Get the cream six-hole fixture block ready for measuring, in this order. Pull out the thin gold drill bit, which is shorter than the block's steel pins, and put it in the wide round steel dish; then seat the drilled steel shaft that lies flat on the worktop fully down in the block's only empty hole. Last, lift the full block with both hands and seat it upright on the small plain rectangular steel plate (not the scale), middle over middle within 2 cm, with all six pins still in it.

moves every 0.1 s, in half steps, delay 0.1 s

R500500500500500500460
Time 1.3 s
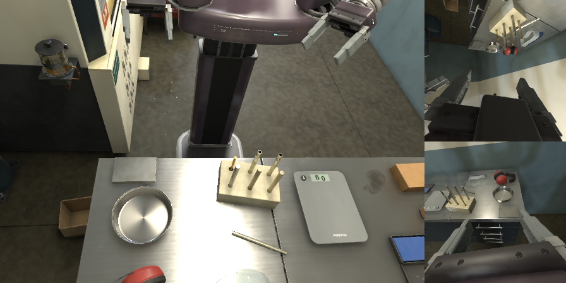C554 R475610409516551415403493478094e463512459 L581595394439559447547473416094e600498447

R501500494503496505460
R501502488506488510460
R499504479512476519476
R495506470516466528500 L503500497
R505508454516462527500
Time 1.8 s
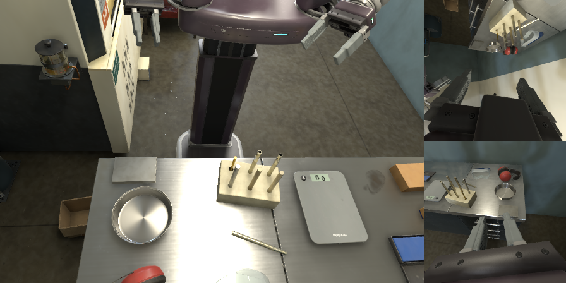C554 R474611406520558421407485465034e465509453 L581595394439559447547472416094e600498447

R525510438514462520500
R544516426510468509500
R558524421507478496500
R569534426507488487500
R576544434510494486500
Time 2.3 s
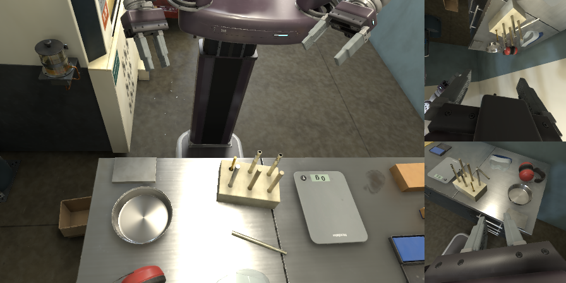C554 R484615387536567435423483439034e472508433 L581595394439559447547473416094e600498447

R578552442511496488500
R580556451513498491500
R583560456512500493500
R584560460511500496500
R583562462508500500500
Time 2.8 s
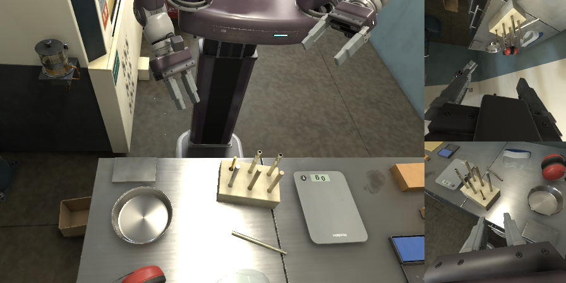C554 R508632371544571445424498435034e483522406 L581595394439559447547473416094e600498447

R581562462506504501500e581556454 Le501500496
R579560463504506501500e585558481 Le503500495
R574556464502508500500e578558500 Le503500495
R562544472e562550509 Le503500495
R542532481498506500500e542536506 L499498504
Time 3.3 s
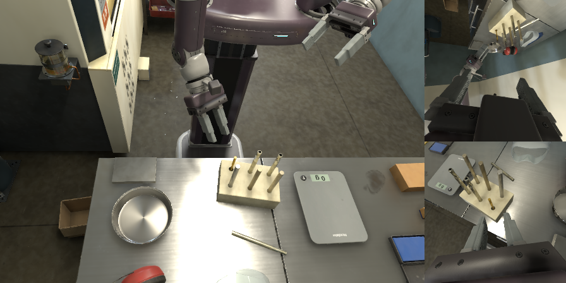C554 R529647360542573446421500438034e504537400 L581595394439559447547473416094e600498446

R521518489e524522502
R507506496
hold
hold
R500500502
hold
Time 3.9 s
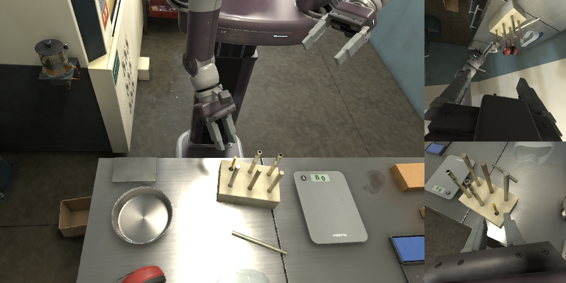C554 R532650359541572444420500440034e507539401 L581595394439559447547473416094e600498447

R500500500
R506506491
R512516482
R519522474498502500500
R521524472
R518522476
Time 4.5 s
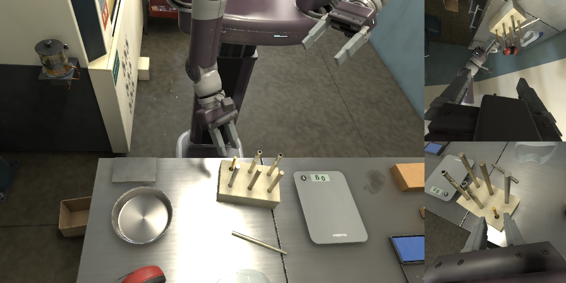C554 R535653355541572444420500440034e509543398 L581595394439559447547473416094e600498447

R515520481
R512516486
R508512492500500498466
R503506495
hold
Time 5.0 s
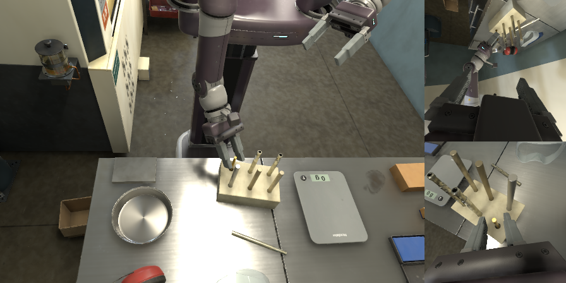C554 R539658350541572444419500441026e512549395 L581595394439559447547473416094e600498447

hold
R500496502
R500480502
R500460502
R500444502
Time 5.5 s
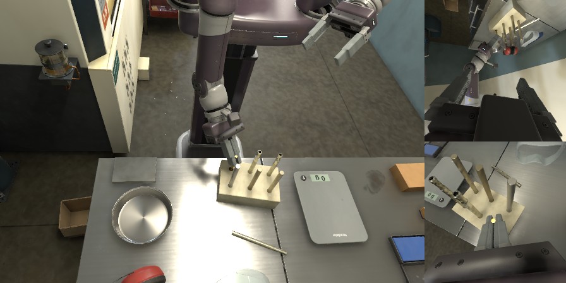C554 R539656349542572444419500441006e512548395 L581595394439559447547473416094e600498447

R496440499499498504500
R481450491501488515500
R463466485504478526500
R446482475506470536500
R439498471506466545500
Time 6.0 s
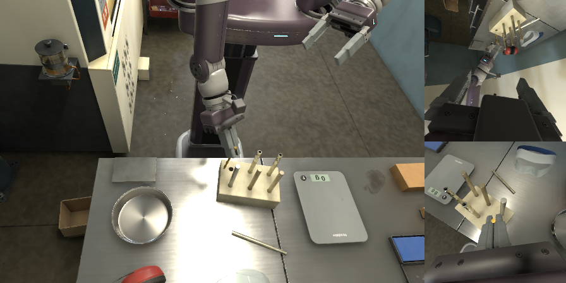C554 R532644346536579451430488430006e507533399 L581595394439558447547473416094e600498447

R438508469505462547500
R440512469505462547500
R441516470503462546500
R445520470503462546500
R445522470505462547500
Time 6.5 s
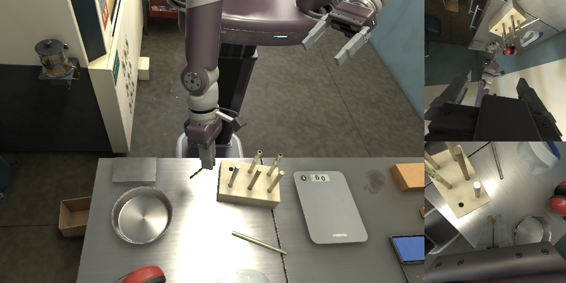C554 R518647339517591462463470412006e505532393 L581595394439559447547473416094e600498447

R445524470505460547500
R447524471505462547500
R447524471505462547500
R447524471507462547500
R447526471507462549500
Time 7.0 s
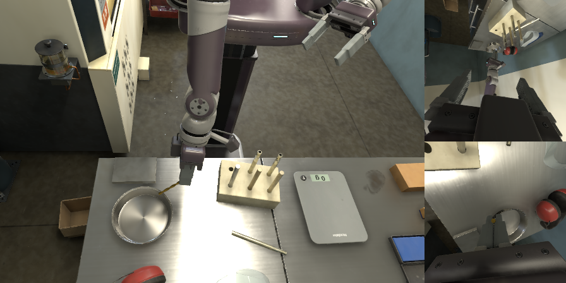C554 R503654331489594469509470405006e506537381 L581595394439559447547473416094e600498447

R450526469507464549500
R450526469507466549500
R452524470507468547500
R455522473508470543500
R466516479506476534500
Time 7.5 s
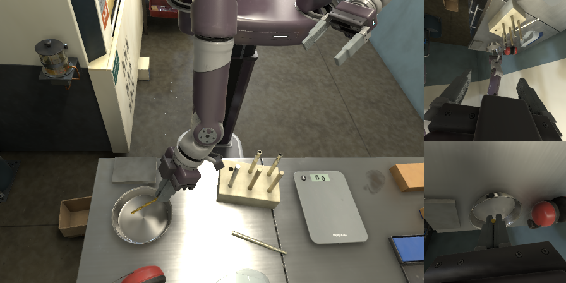C554 R490661323459585468547490413006e509549374 L581595394439559447547473416094e600498447

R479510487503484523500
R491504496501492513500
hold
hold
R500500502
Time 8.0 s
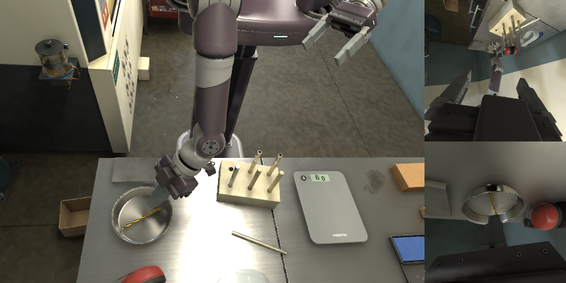C554 R486663320450579465557500418000e511556372 L581595394439559447547473416094e600498447

hold
hold
R509496498496502491532
R518496492492506482500
R532494485487512468500
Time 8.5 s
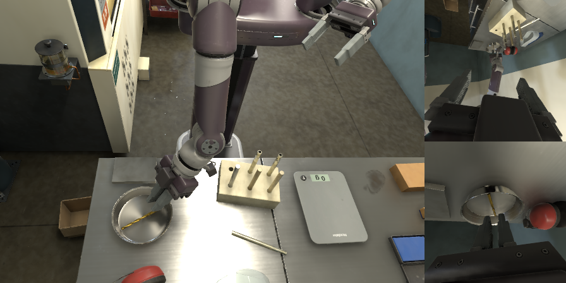C554 R488663319454581464555494416032e510555373 L581595394439559447547473416094e600498447

R546494480484516457500
R555496478485518451500
R560498480486520447500
R564502482491522444500
R566502483494522447500
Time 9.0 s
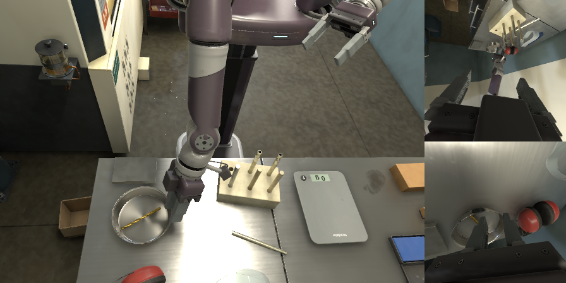C554 R502662313486590459530464412032e507551374 L581595394439559447547473416094e600498447

R554502488500518459500
R539502491501512469500
R530502493502508476500
R530502495501508478500
R536502496504510474500
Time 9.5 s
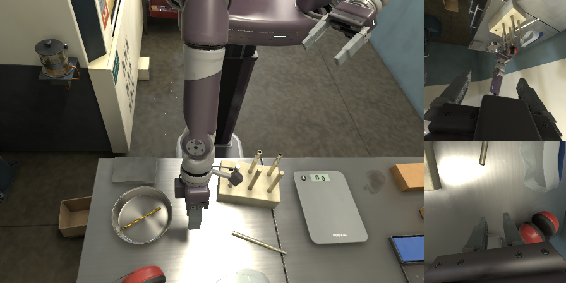C554 R512663310505591459509459409032e506551371 L581595394439559447547473416094e600498447

R555506493509516463500
R573510489515520454500 Le493508511
R582516491522520452500
R589512490524520450500
R591510489528518453500
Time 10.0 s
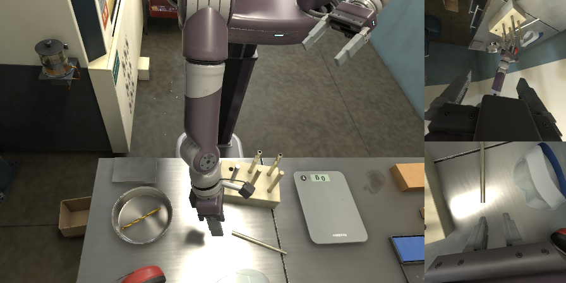C554 R530666308533589468481473406032e507558368 L581595394439559447547473416094e599499447

R586512492528514461500
R569510494523510473500
R546506497516506483500
R523500499506502491500
R508498502501500496500
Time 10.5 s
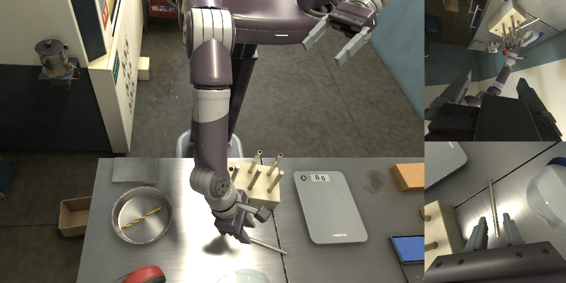C554 R547669306552583482468500405032e510574368 L581595394439559447547473416094e599498447

hold
hold
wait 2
R500496502
hold
R500496502
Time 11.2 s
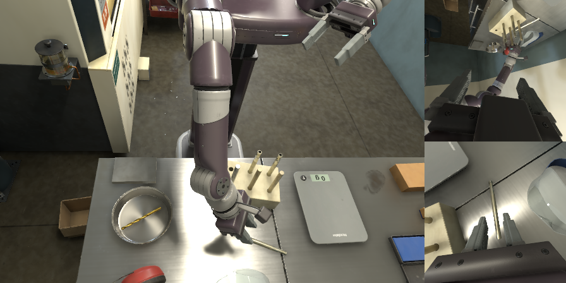C554 R548669306553583482468500405032e510574368 L581595394439559447547473416094e599498447

hold
hold
R508512500
R519524498
R524530495
R522528495
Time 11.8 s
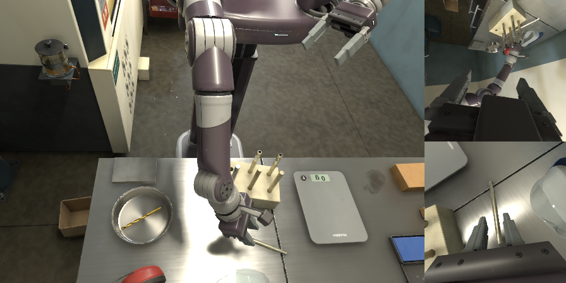C554 R551673306553583482468500405032e512581368 L581595394439559447547473416094e599498447

R515524497
R508516500
R504510501
R500508500
R500508502
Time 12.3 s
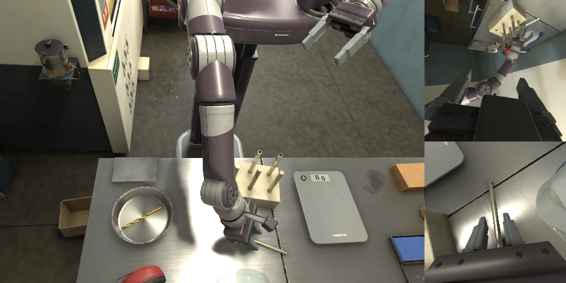C554 R553678305553583482468500405032e513589370 L581595394439559447547473416094e599498447

R500506502500500500468 L498500500498500500460
L495502486495506495460
R500498502 L491508471490512489460
R499484504 L484514447481518483475e516512452
R499464504500500498500 L480518427474524479500e513516435
